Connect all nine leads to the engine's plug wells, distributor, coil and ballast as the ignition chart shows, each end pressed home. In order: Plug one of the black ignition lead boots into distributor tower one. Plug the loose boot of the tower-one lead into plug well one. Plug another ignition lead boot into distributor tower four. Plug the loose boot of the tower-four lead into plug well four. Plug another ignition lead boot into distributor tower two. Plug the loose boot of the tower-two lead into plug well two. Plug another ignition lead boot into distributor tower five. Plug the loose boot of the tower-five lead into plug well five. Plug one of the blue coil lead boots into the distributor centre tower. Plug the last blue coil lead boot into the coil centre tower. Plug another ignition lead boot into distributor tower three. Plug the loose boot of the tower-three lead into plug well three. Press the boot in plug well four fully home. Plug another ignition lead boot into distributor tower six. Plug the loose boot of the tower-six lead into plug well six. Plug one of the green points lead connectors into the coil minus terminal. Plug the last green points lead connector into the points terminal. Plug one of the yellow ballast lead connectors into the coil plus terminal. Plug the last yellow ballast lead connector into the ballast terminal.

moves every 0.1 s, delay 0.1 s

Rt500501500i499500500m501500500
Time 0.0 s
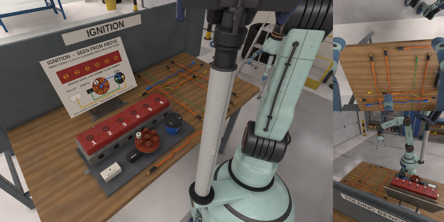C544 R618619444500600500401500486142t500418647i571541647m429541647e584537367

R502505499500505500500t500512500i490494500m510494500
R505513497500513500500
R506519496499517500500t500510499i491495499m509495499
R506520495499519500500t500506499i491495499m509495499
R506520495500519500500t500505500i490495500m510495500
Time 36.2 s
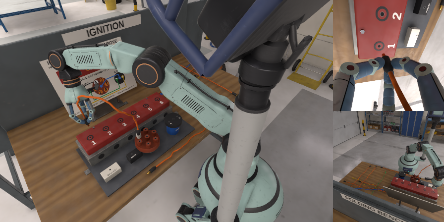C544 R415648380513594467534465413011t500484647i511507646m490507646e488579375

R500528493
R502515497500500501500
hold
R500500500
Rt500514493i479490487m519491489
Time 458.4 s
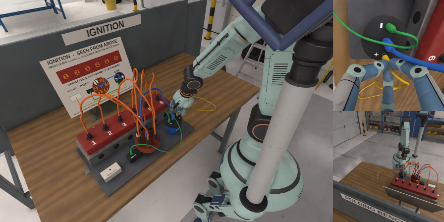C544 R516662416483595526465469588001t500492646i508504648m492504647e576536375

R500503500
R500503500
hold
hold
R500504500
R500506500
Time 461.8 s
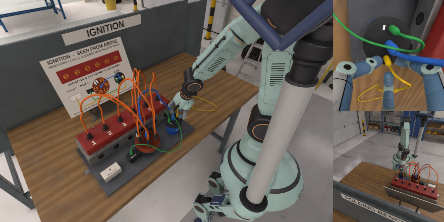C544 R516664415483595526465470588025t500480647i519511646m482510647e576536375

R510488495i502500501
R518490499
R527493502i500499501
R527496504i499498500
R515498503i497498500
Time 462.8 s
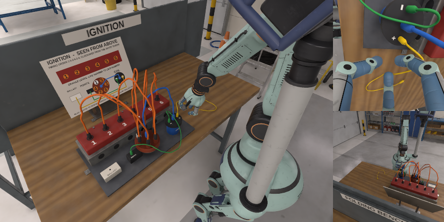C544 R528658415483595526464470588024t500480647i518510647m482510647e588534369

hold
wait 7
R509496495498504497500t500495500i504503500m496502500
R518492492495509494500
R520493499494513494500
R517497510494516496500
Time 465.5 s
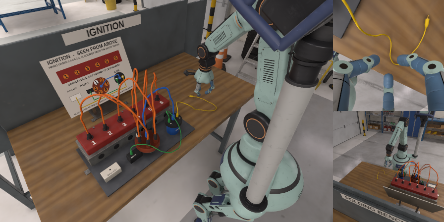C544 R549657450504599510570490570033t500475647i522512646m479512647e575537385

R500505523500518501500
R500506522500519501500
R500508521499518501500
R500509521499518502500
R499509522500518502500
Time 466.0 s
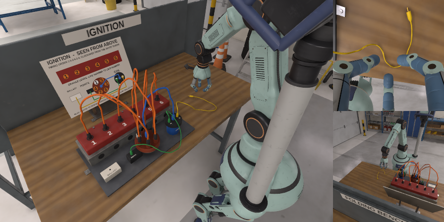C544 R549660460505600506589492545033t500475647i522512646m479512647e571541394

R499510521499518501500
R500512520499519501500
R500513520499518501500
R500514520499518501500
R501516520499518501500
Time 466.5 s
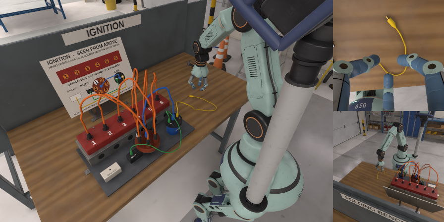C544 R548666472505600502599495512033t500475647i522512646m479512647e568547407

R501519520499518502500
R499526519499517501500
R499532516499515501500
R498532510500510501500
R497527504501504500500
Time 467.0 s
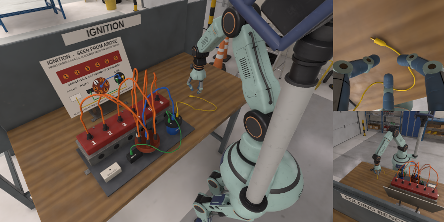C544 R548680482503600498598497480033t500475647i522512646m479512647e565558421

R498516500
hold
hold
hold
Rt500492500i496498501m505497500
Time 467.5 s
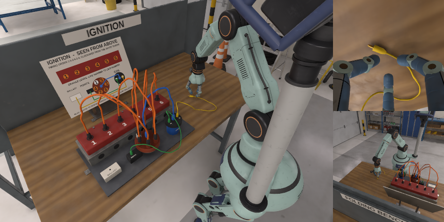C544 R547686482503600499598497479033t500475647i522512646m479512647e563561425

hold
Rt500493499i495497500m506497499
Ri496497499
Rt500499500m502499500
hold
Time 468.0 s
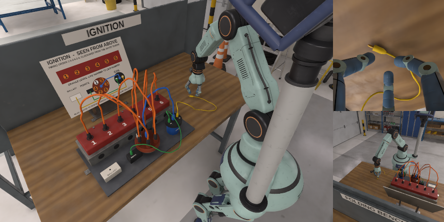C544 R547686482503600499598497479030t500466646i516509647m485509646e563561425

Ri499500500
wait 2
R496507505500497500500
R494513508500494501500
R495514506500495501500
R497510502
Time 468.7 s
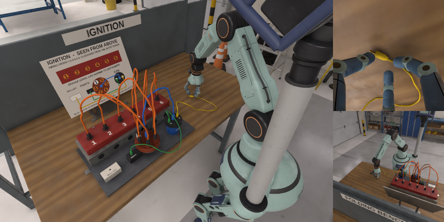C544 R546689484502600499599497484029t500466647i515509647m485509647e563564427

R498508500
R499506500
hold
hold
hold
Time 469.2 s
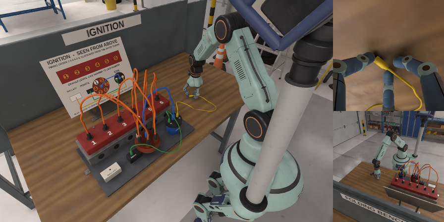C544 R545692484502600499599498485029t500466647i515509647m485509647e562566429

Rt500500499i496498500m504498500
hold
hold
Rt500501500i496498500m504498500
Rt500501501i496498500m504498500
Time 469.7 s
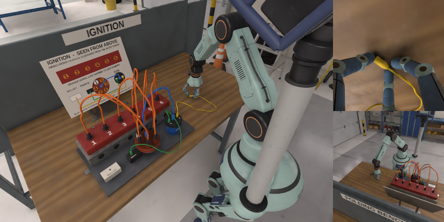C544 R545693484502600499599498485024t500466646i512507647m489507647e562566429

Rt500502501i496498500m504497499
Rt500502502i497498500
hold
Rt500501500m503498499
Rt500500499m505497499
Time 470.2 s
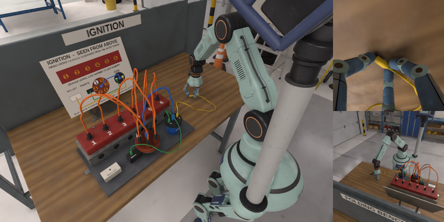C544 R545692484502600499599498485019t500467648i508505647m491505647e562566429

Rt500498498i497498498
Rt500497498i495497497m506496498
R500501500500500501500t500498498m506496497
R501501500501500507500t500500499i492498496
R502500499502500514500t500504500i491499496m504499498
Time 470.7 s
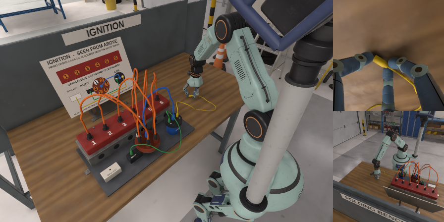C544 R545693484498600500599502485019t500464645i509503647m493503647e563566429

R504500499503500517500t500507501i489501496m502501499
R505500500503500518500t500505501m502503499
R504500499503500518500t500506501i490501496m502503499
R504500499503500518500m503502498
R503501499502500518500t500503500i492498496m506500497
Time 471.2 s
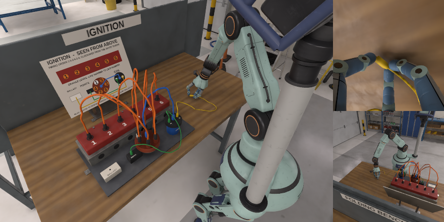C544 R546692484468595505594532486018t500469647i506506647m490506648e570563430

R503502500502500518500
R503502500503500518500t500495498i502495499m504496499
R502502500503499519500i503494499m503497500
R502501500503499519500t500495499i503494500m503497500
R502501500503500518500m504499499
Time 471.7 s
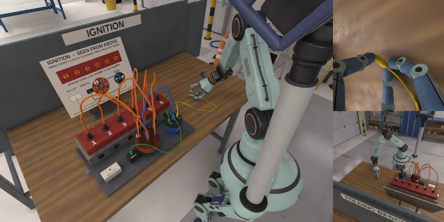C544 R546693484438578509577562489018t500466646i509502646m492503647e580567435

R502501499503500518500t500500501i499501500m502500499
R502501499502500518500t500501501i497503500m500501500
R502502500502500519500i496505500m500501500
R502502500503500518500i495505499
R501501500502500511500i496504499
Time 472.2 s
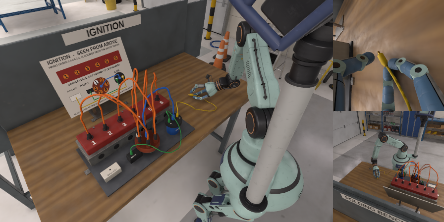C544 R547692484416553512552585492018t500466647i507504647m493504647e589578444

Ri499500499
Ri501498500
hold
hold
hold
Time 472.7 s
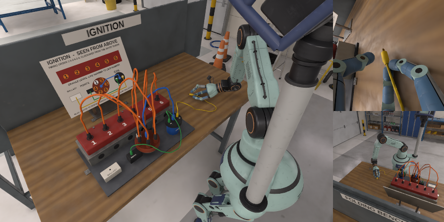C544 R547692484413547513547588493018t500466647i507505647m493504647e591582447

hold
Rt500506501
Rt500504502
Rt500504502
Rt500504502
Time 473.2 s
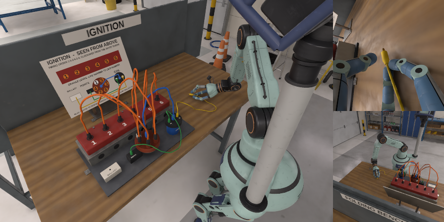C544 R547692484413547513547588493015t500470648i507505647m493504647e591582447

Rt500504502
Rt500506501
Rt500508499
Rt500510498
Rt500510498
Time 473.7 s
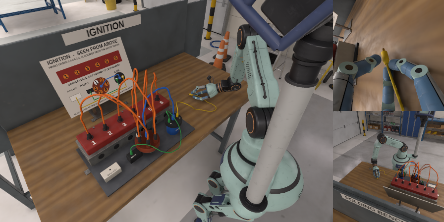C544 R547692484413547513547588493008t500481649i507505647m493504647e591582447

Rt500509498
Rt500506498
Rt500508497i499498499
Rt500509497i499497499
Rt500509496i498495498
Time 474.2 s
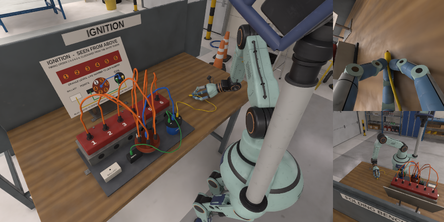C544 R547692484413547513547588493002t500490647i508506647m493504647e591582447

Ri498493497
Rt500506497i498491497
R500499500t500505497i497490496
R500498500
R500497500
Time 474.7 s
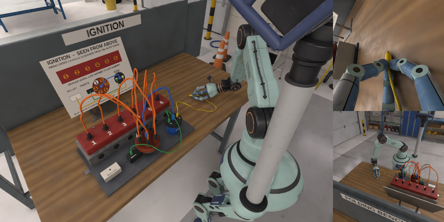C544 R547692484413547513547588493001t500491647i508505647m493504647e591582446

R500495500
R500493500
R500491499
R500487499
R500485500
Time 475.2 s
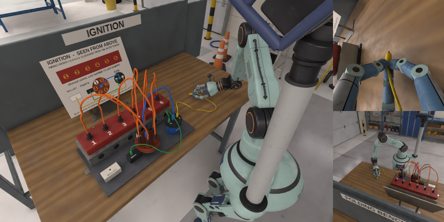C544 R547688484413547513547588493001t500491646i508505647m493504647e591579445

R500491500
R500497501
hold
R500500500
R500498500t500499500i500499500m505497499
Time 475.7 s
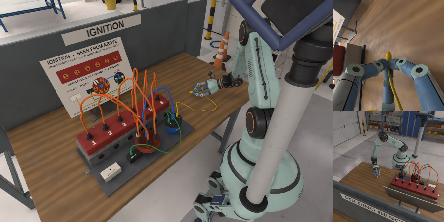C544 R547685484413547513547588493001t500491646i508505647m493504647e591576443

R500491500
R500483500m506497500
R499471497500498500500t500503499i495497498m504498498
R498462493501495499500t500507497i490495495m508495494
R497457487501490497500t500507497m508496494
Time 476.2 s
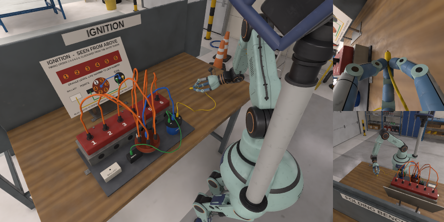C544 R546673483413548510548588496000t500490647i508504647m495502648e590567436

R496456480502486496500
R496458474502484494500
R497461471502483493500
R498463469502482493500
R499464468501482493500
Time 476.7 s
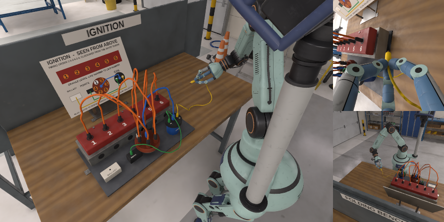C544 R545651468419558488556582514000t500491646i508504647m495502647e586550418

R500464465501482493500
R500464463501482493500
R500464462501482494500
R499464461500482494500
R497466460499482493500
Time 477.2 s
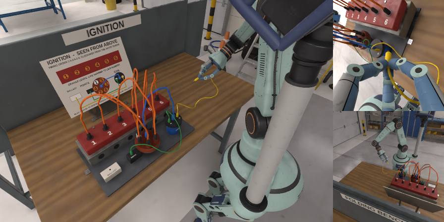C544 R546633449433567469558574533000t500491646i508504647m495502647e583541401

R495468459499482493500
R493470459499482493500
R491473461499482492500
R488476464500482492500
R484479465500482493500
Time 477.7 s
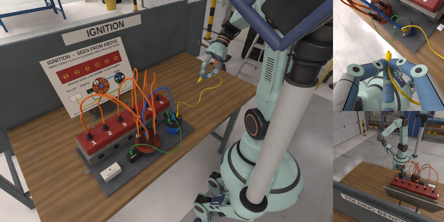C544 R543617426457575450555565552000t500491646i508504647m495502647e581536381

R481482467501482493500
R478484468502483494500
R474486467503483494500
R472489466503483495500
R471493465504483496500
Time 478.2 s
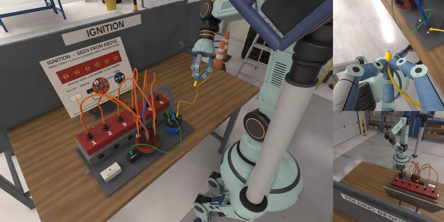C544 R532609408485582445543556571000t500491646i508504647m495502647e583534371

R472495465505484497500
R482497477503490499500
hold
hold
hold
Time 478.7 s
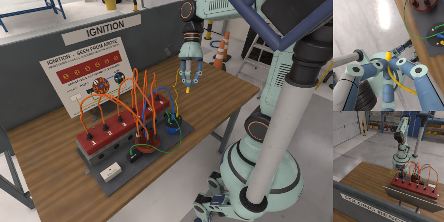C544 R523607396499586448530550581000t500491646i508504647m495502647e585534370

hold
hold
hold
hold
hold
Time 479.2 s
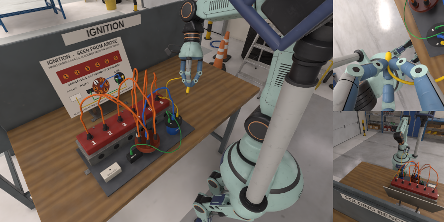C544 R523607397498585448530550581000t500491646i508504647m495502647e584534370

hold
hold
hold
hold
hold
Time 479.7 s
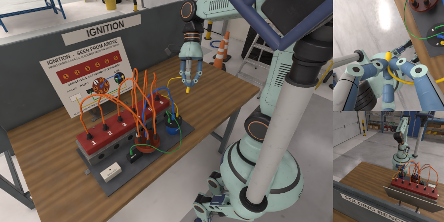C544 R523607397498585448530550581000t500491646i508504647m495502647e584534370

R487503480504493499500
R476507461507487498500
R475514453509485499500
R480521455510486501500
R485528457510488502500
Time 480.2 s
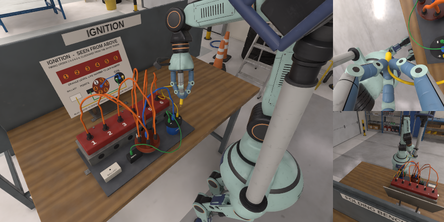C544 R514613379509591461513538591000t500491646i508504647m495502647e585534371

R487534460510490502500
R485538465510491503500
R480538470510493503500
R470533475509497502500
R460526479508501501500
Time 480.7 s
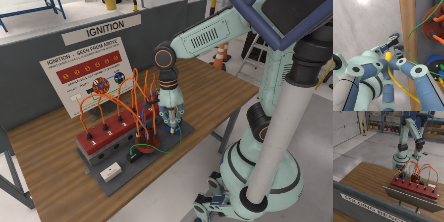C544 R506631363512597479498522598000t500491646i508504647m495502647e579535372

R452519483507504500500
R449513487505506499500
R448510490504508498500
R447510491505510498500
R447512491505511498500
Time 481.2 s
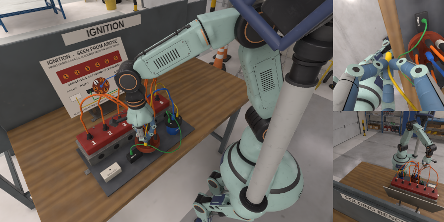C544 R479639355513598489509510599000t500491646i508504647m495502647e553543370

R448514492505511497500
R449517493505512497500
R450521493505513497500
R453527494505514497500
R459533495505514497500
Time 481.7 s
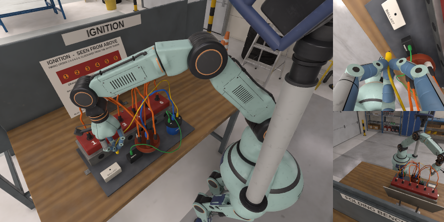C544 R449650351519598495533498594000t500491646i508504647m495502647e520567363

R470541496505512498500
R481545497504509499500
R492539499502505500500
R499530500501502500500
R501516501
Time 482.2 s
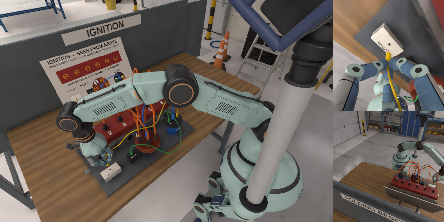C544 R440669349522598498546492588000t500491646i508504647m495502647e509584361

hold
hold
hold
R502504500499500504500
R503508500499500507500
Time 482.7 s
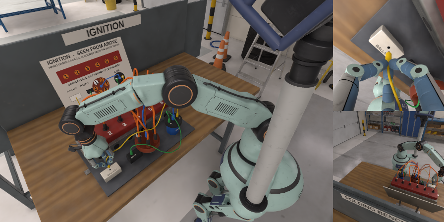C544 R440672350521598498546492588000t500491646i508504647m495502647e509585361

R503506500500500505500
R501505500500500502500
R499505500
R500505500
R500503500
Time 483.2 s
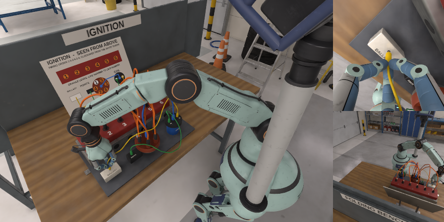C544 R441675350515599497547495588000t500491646i508504647m495502647e511581361

R500503500
hold
hold
hold
R500504500
R500506500
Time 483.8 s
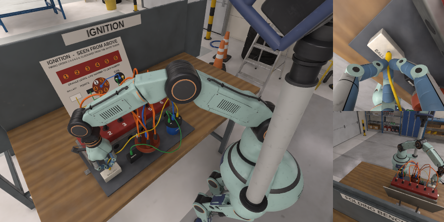C544 R441676350515599497547495588000t500491646i508504647m495502647e511581361

R500508500
R500509500
R500510500
R501511500
hold
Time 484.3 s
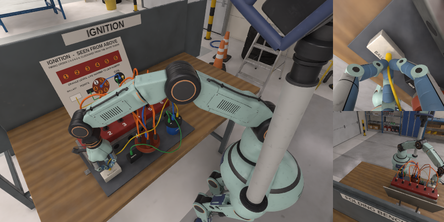C544 R440678350514599497547496588000t500491646i508505647m495502647e510582361

hold
R500505500
R500503500
R501501500
R501499500
R500499500
hold
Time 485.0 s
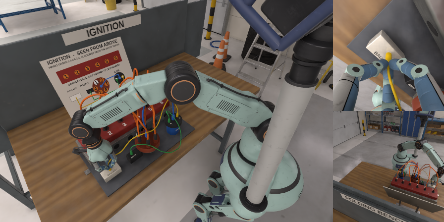C544 R440678350515599497547495588000t500491646i508505647m495502647e510582361

hold
Rt500504498i493496496m507497496
Rt500498499i500500498m499501498
Rt500491500i507504499m490506499
Rt500490501i509505500m487507500
Rt500492501i508505501m489506501
Ri505503501
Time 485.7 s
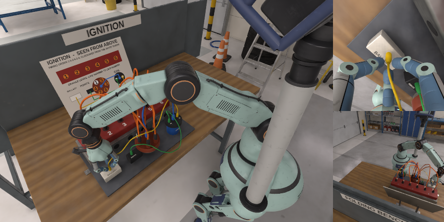C544 R441678350515599497547495588020t500481647i515509647m485508646e510582361

Rt500499500i502501500
hold
R500497499
R498493498
R496486497
R494479496
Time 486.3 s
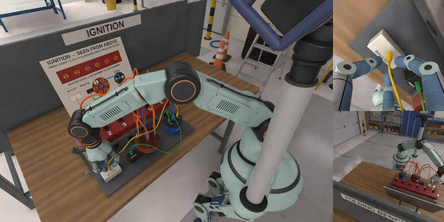C544 R440676349515599497547495588024t500480647i517510647m482510647e511582361

R494475495
R493474495
R494480496
R498491498
hold
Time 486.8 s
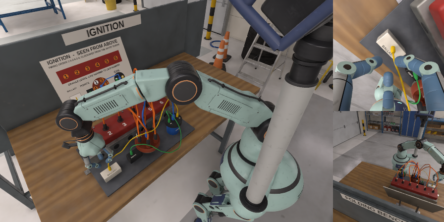C544 R437664347515599497546495588024t500480647i517510647m482510647e511581360

hold
hold
R497488497t500488500i510506500m490506500
R495474492t500487500i511506500m489507500
R501466484
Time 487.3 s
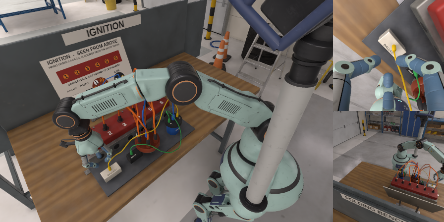C544 R436660346515599497547495588035t500473647i522513647m478512647e511581359

R509465476
R516466471i502501500
R521470470500500500500
R526474469
R529477469
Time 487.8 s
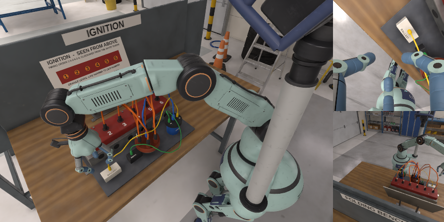C544 R444642332514599498547495588050t500467647i528516647m471517647e517572354

R531480469
R532483470
R532485471
R531486473
R526489478
